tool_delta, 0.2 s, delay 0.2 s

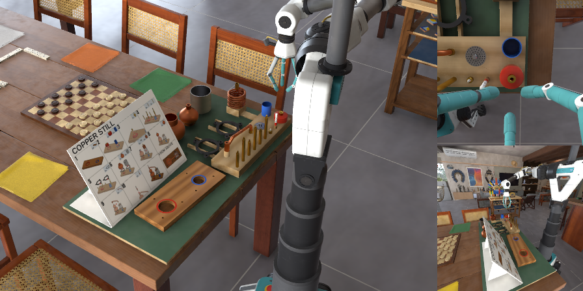R 251 1295 1972, 0 100 0, 90 0 44, 33, tips 0 -23 200, 20 11 200, -20 11 200. Base. Camera 1496, 0 63 78, 100 0 0

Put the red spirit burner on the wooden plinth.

R501503581500500500499i500500500m500500500 B500500500
